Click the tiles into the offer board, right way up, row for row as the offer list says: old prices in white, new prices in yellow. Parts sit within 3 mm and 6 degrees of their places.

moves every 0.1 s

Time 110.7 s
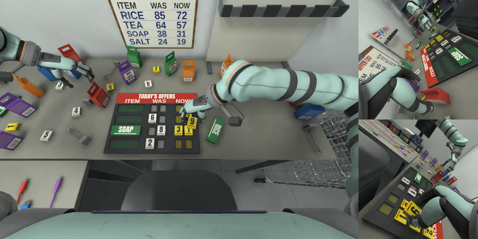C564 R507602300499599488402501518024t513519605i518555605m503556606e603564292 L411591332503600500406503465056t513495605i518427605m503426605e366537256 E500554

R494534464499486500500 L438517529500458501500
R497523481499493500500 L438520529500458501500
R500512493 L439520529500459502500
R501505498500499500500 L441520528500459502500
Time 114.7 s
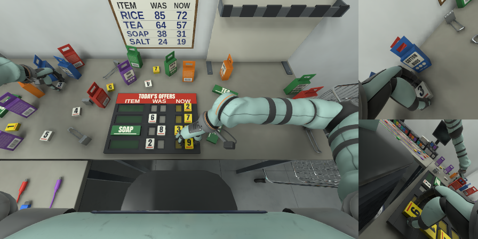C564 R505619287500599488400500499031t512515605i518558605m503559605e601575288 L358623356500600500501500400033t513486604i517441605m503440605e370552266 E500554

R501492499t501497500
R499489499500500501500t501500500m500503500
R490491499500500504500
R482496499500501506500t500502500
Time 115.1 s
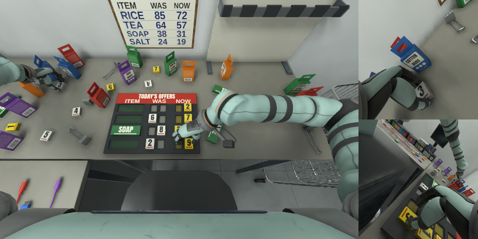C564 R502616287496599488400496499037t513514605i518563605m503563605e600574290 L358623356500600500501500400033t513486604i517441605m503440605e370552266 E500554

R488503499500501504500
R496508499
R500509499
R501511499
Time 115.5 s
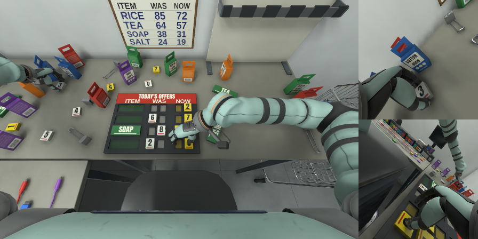C563 R499618288494599488400494499037t513514604i518563605m503563605e598577290 L358623357500600500501500400033t513486604i517441605m503440605e370552267 E500554

R501511499t500502500
hold
R501511500
Rt500502501
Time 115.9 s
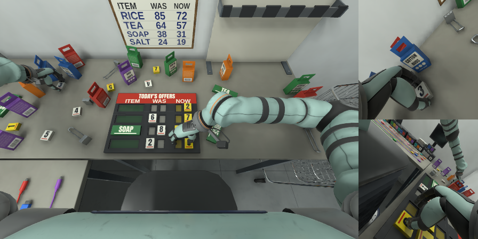C563 R499618288496599489400495499036t513514604i518563605m503563605e597577291 L358623357500600500501500400033t513486604i517441605m503440605e370552267 E500554

R501509499t500503501 L501497500
R501501499 L500492500
R501493499 L501486500
R500490499t499502500 L505476498
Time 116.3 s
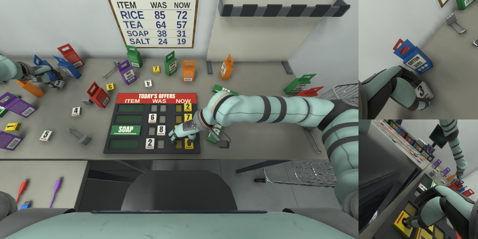C564 R499616287495599488400495499034t513516605i518563605m503563605e598576290 L359620357500600500501500400033t513486604i517441605m503440605e370550266 E500554

R501490498t499500500 L511468494500501500500
R501489501500502501500t500499500 L526464488500502500500
R501486509501506500500 L542464482500502500500
R502485525502515499500e501493503 L554465478500503500500
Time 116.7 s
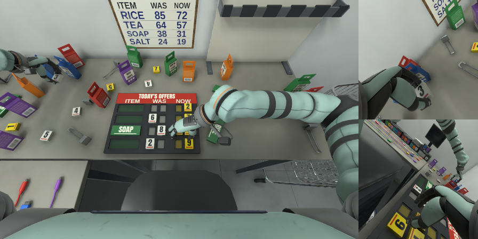C564 R499611291494599489400494507034t513516605i518563605m503563605e598573292 L372604351500600501498501400033t513486604i517441605m503440605e367539259 E500554

R501485541502524499500 L561466476499504500500
R501485553503532498500 L564466476499504499500
R501485561504537496500 L564467475499504499500
R500489564504538496500 L564475475500504499500
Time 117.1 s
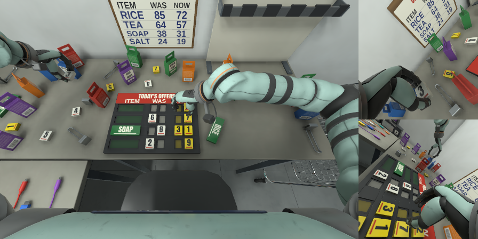C564 R499606312494600495412497547035t513516605i518563605m503563605e596569295 L396592342499600500493500400033t513486604i517441605m503440605e366530252 E500554

R499492563503538496500 L564485475500504499500
R500495557502534496500 L564495475499504499500
R500497548502529496500 L564505475499504499500
R501498531502519497500 L564516475500504499500e510517534
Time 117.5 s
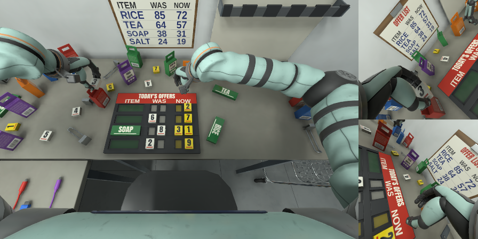C564 R499604339499600499449501586035t513516605i518563605m503563605e585565302 L428591330500600500487500401032t513486604i517441605m503440605e368532258 E500554

R501498515502510499500 L563524475500503500500e515523543
R501499505 L557526477499503500500
L548524481500503499500
L532518487500502499500
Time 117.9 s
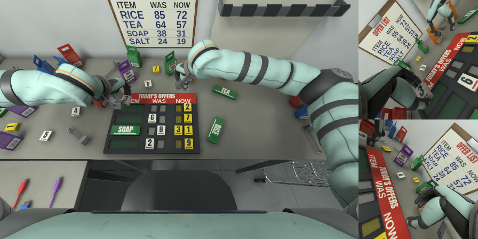C564 R499604341500600500454500589035t513516605i518563605m503563605e582564303 L450602321500600500483500401032t513486604i517441605m503440605e375543275 E500554

L516509493
L506503496
hold
hold
hold
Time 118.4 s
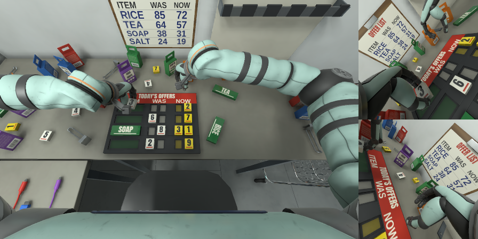C564 R499604341500600500454500589035t513516605i518563605m503563605e583565303 L453604320500600500483500402032t513486604i517441605m503440605e377546279 E500554

hold
hold
L499499500
hold
L500499499
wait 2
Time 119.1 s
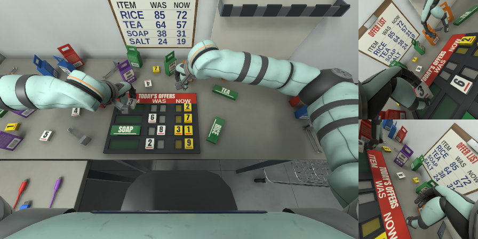C564 R499604341500600500454500589035t513516605i518563605m503563605e583565303 L453604320500600500483500402032t513486604i517441605m503440605e377546278 E500554

B500500501
B500500510
B499500527
B499500544
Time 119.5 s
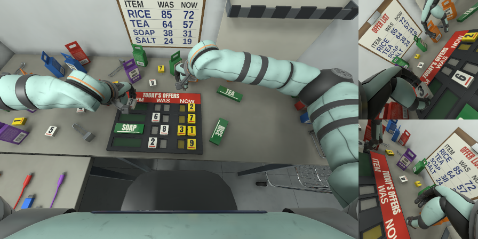C564 R499604341500600500454500589035t513516605i518563605m503563605e584564301 L452604320500600500483500402032t513486604i517441605m503440605e378546280 E500554

B499500554
B499500558
B499501555
B499501544
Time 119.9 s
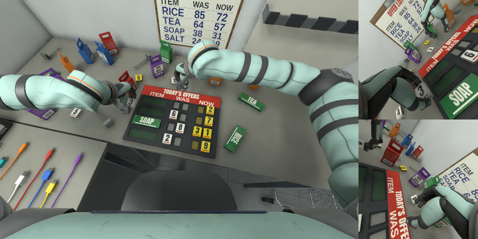C564 R499604341500600500454500589035t513516605i518563605m503563605e584565302 L453604320500600500483500402032t513486604i517441605m503440605e378546281 E500554

B499500527
hold
R503498499500500500500
R502499500
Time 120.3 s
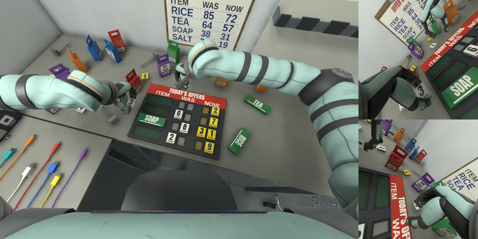C564 R499604342500600500454500589035t513516605i518563605m503563605e582564303 L453604320500600500483500402032t513486604i517441605m503440605e377546279 E500554

hold
hold
R500498503500502499500 L503498497
R500498509501506499500t500494500i500506500m500506500 L510498495
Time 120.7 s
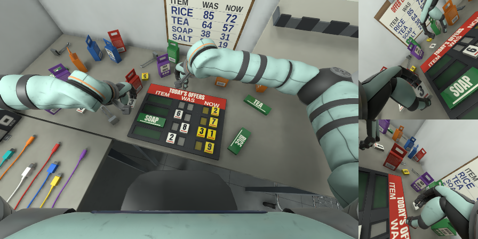C564 R499604343501600500456500590035t513516605i518563605m503563605e582564303 L454604320500600500483500401032t513486604i517441605m503440605e377546279 E500554

R499499523502514497500t500489500i500510500m500510500 L523499491500501500500
R499501536502521494500 L536499486500502500500
R498507541502524493500 L547499482500503500500
R498512540502524494500m500502500 L553501478500503500500
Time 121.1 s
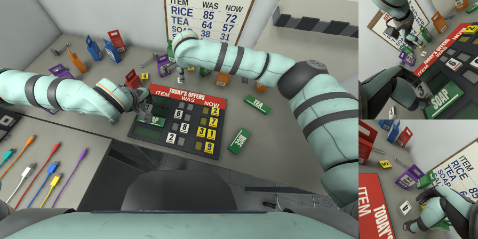C564 R498607359510600500486501599054t513506605i518573605m503573605e570563307 L471604313500600500480500402032t513486604i517441605m503440605e389551291 E500554

R499511528502517496500 L554508477500503500500
R500507513501509497500 L551515479500503500500
R501503504501504499500 L540519483500503500500
L527521487
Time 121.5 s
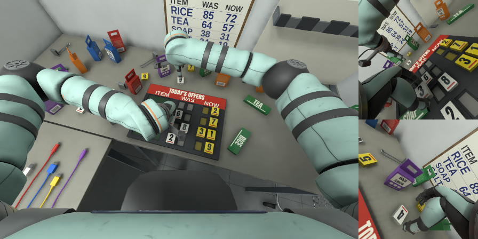C564 R498610365513599500499500600055t513505605i518573605m503573605e560563308 L490612306499600500476500403032t513486604i517441605m503440605e411560303 E500554

L514516492
L505508497
L500503499
hold
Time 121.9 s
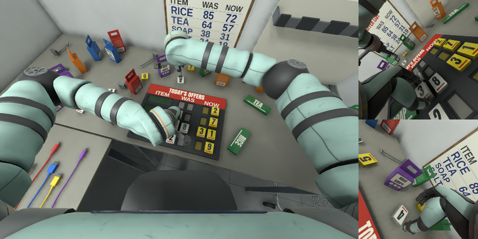C564 R498610365513599500499500600055t513505605i518573605m503573605e560563308 L492616305500600500475500403032t513486604i517441605m503440605e416565303 E500554

hold
hold
R501508499t500504500i500495500m500495500 L501500499501501499500
R501518499 L501503500502501499500
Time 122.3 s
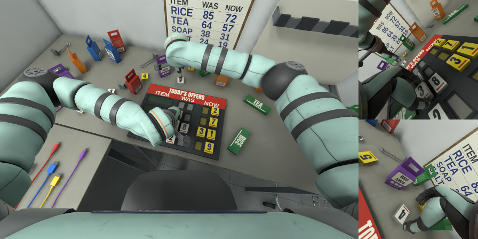C564 R498613365513599500499500600051t513507605i518571605m503571606e560564308 L492617305501600501475501403032t513486604i517441605m503440605e415566303 E500554

R500522498m500495500 L501505500
R500522498t500503500i500495500m500495500 L501505499
R501517499t500503500i500495500m500495500 L500504499
R500509499t500504500i500495500m500494500 L500503499
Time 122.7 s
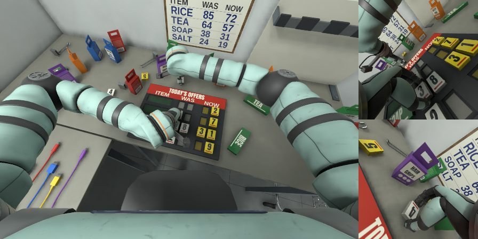C564 R498622365513599500499500600042t513511605i518565605m503565606e559569306 L493619305501600501474502403032t513486604i517441605m503441605e415568302 E500554

R500503498i500495500m500494500
Rt500504500i500495500m500494500 L500501499
Rt500505500i500494500m500494500
Rt499500500i500494500m500500499
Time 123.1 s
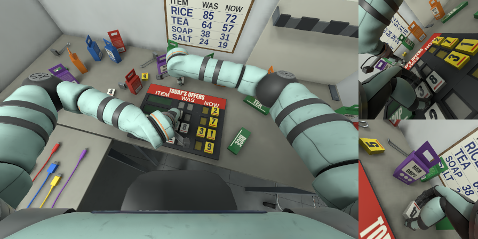C564 R498623365513599500499500600035t513512605i518560606m503559606e559570307 L493619305501600502474502403032t513486604i517441605m503441605e415568302 E500554

Rt500508499i500495499m500497499
Rt501517497i499491498m500495498
Rt502525494i499488496m500492498 Lt502483497i500510498m500505498
L501500499t501494499i500503499m500502499
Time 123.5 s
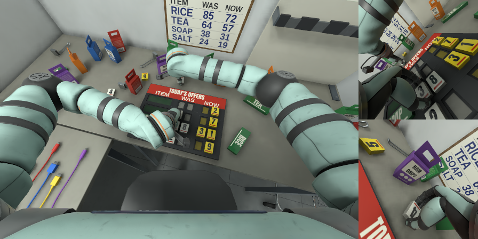C564 R498623365513599500499500600033t513514605i517559605m503559605e559570306 L493619305501600502474502403033t514486604i518441605m503441605e415568302 E500554

Rt502524494i500485495m501490497 L501499499t500501500i500499500m500499500
Lt499501500i500499500
L500498499t499501500i500498500m500497500e500496501
L500497499t500501500i500498500m500496501
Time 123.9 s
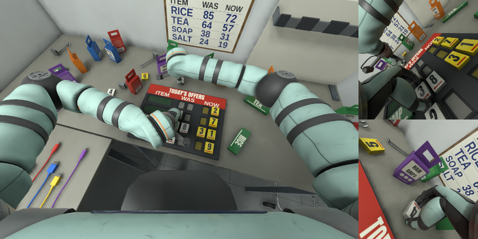C564 R498623365513599500499500600032t513514605i518559605m504559605e559570306 L493619305501600502475502403037t513489605i518439605m503440605e415568302 E500554

L501495499t500503500i500494500m500492501
L501492499m500492501
L501489501501500500500t499500500m500493500
L503490511503500499500t499498500m500497500
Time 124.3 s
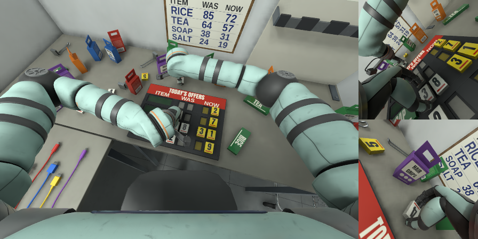C564 R498623365513599500499500600032t513514605i518559605m504559605e559570306 L493616306501600503475503403046t513491605i518434605m503431605e415566303 E500554

L505495520505500498500m500501500
L504502514504500499500
L501507504502500500500
L500509500
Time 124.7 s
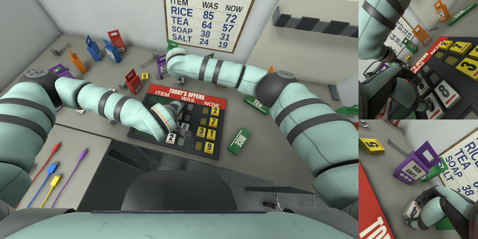C564 R498622365513599500499500600032t513514605i518559605m504559605e559570306 L494617312502600507474507404044t512489604i518433605m503433605e415566303 E500554

L500512499t500499500
L500512499
hold
Lt502500501
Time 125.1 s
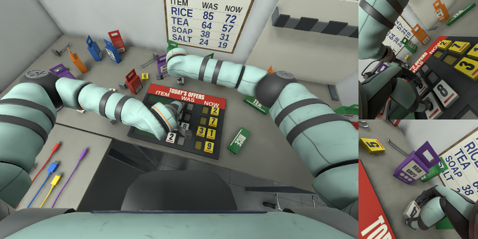C563 R498623366513599500499500600032t513514605i518559605m504559605e559570307 L495617312502600506474506404043t512488604i518433605m503433605e415567304 E500554

hold
L499509500t502503502i500497500m500497500
L499501500t502507502i500493500m500494500
L499492499t502509501m500494500
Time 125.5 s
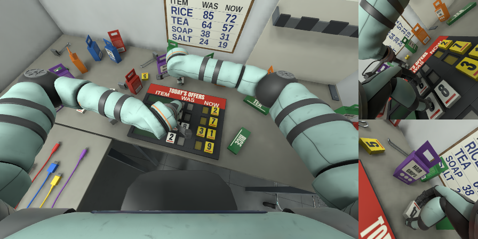C564 R498623365513599500499500600032t513514605i518559605m504559605e558570307 L494617312502600505474506403050t513491605i518429605m503429605e415566303 E500554

L496483499502498500500t501510500e498489502
R501496498 L490477500502496500500t500503499e494483502
R501488498 L476480504501492501500t499499499e483482498
R500478497500499500500 L461485508500486501500
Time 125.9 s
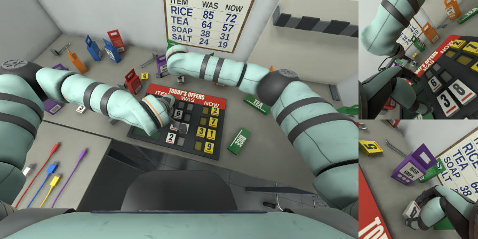C564 R498619365513599500499500600032t513514605i518558605m504559605e559569306 L486609313501600507484507402057t513496604i518427605m503427605e411560303 E500554

R499473492500493500500 L449491511500481501500
R500473486500485500500e519486502 L441497513499479502500
R501483476500476500500 L439499514499478503500
R501494468500468500500 L439499515499478503500
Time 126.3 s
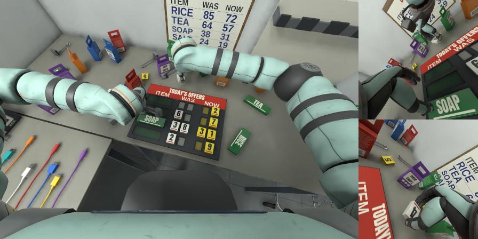C564 R498611357512599504470499596032t513514605i518558605m504559605e568564307 L460608320497600505515506401056t513495604i518427605m503427605e394554295 E500554

R501499465499464500500 L439499515498477502500
R501499465499462500500 L438499515498477502500
R501499464499461500500 L437499514498478502500
R501499463499461500500 L437499515499478502500
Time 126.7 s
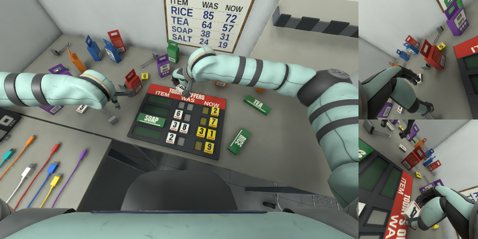C564 R498611344509599510428500569032t513514605i518558605m504559605e582565303 L436608325494600501544504410056t513495604i518427605m503427605e379547282 E500554

R501499463499461500500t503524494i499486496 L438499515499477502500
R501500464499461500500 L438499515498477502500
R501500464499461501500 L438499515498478502500
R501499464499462501500 L438499515498478501500
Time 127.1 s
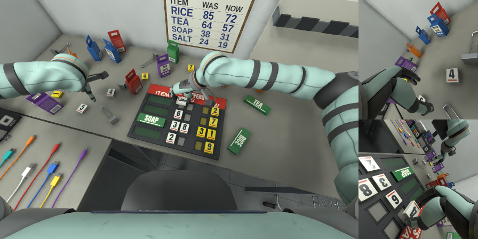C564 R498611326502599514400500510032t514514605i518559605m504558605e590564300 L405608333493600495574502433056t513495604i518427605m503427605e373542272 E500554

R501499465499462500500 L438498514498478501500
R501499464499461500500 L438498514498478501500e498496496
R501499464499461500500 L438499515499478501500e501498502
R501499464499461500500 L440499515499479501500
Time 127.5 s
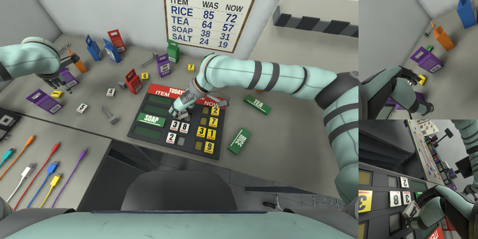C564 R498610311494599512412501453032t515514605i518559605m504558605e591563300 L377607339495599490592500462056t513495604i518427605m503427605e371540269 E500554

R500499465499461500500 L446501513498481501500
R500499465499461500500 L455503510499484500500
R501499465499462500500 L471504506500489501500
R501500467499465500500 L486503502500494501500
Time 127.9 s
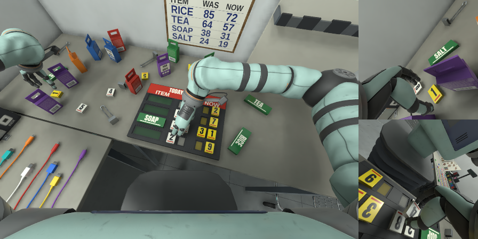C564 R499610297489599507446500416032t515514605i518559605m504558605e585564302 L361609343498599487598499481056t513495604i518427605m503427605e373543272 E500554

R501504474500472500500 L496501500
R501508482500481500500t500524494
R501510490499490500500
R501509496
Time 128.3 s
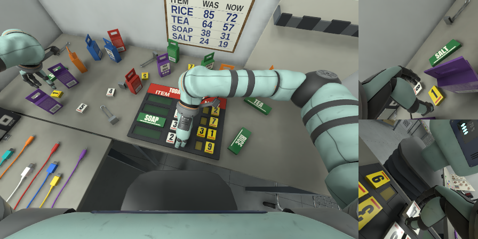C564 R499614289487599503475500403032t514514605i518559605m504558605e579567304 L359610343498599487599500483056t513495604i518427605m503427605e374543273 E500554

R501505499 L501499500
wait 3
R501499499
hold
L502497498
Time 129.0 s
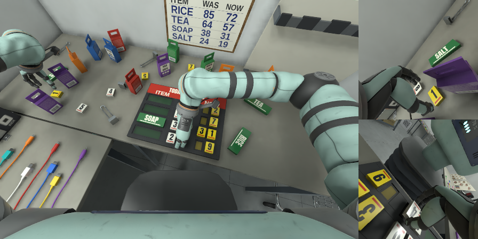C564 R499615289487599503475500403032t514514605i518559605m504558605e579568303 L359610343498599487599500483056t513495604i518427605m503427605e374543273 E500554

hold
hold
hold
R500501498501497501500 L501507499t500494500i500505500m500505500
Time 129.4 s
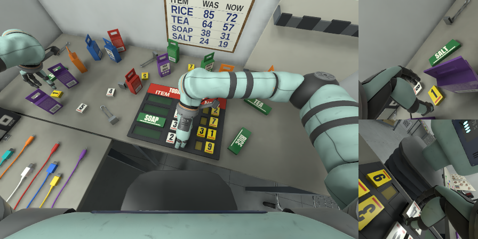C564 R498616289487599503475500403032t514514605i518559605m504558605e579568303 L359610343498599487599500483056t513495604i518427605m503427605e373543273 E500554

R500503497502495501500 L501517499
R500505497 L501522499500499500500t500494500i500505500m500505500
R500505498 L501522499t500495500i500505500m500505500
R501504499 L501515499t500496500i500505500m500505500
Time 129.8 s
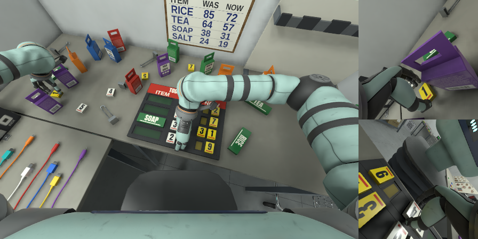C564 R498618288486599504479501402032t514514605i518559605m504558605e578569303 L360620343498599487599499484042t513488604i518434605m503433606e375548275 E500554

R501502499 L501509498t500496500i500505500m500505500
R501501499 Lt500496500i500505500m500506500
L501499499t500496500i500505500m500505500
Lt500501500i500501500m500501500
R501500499 Lt500492499i500504499m500502499
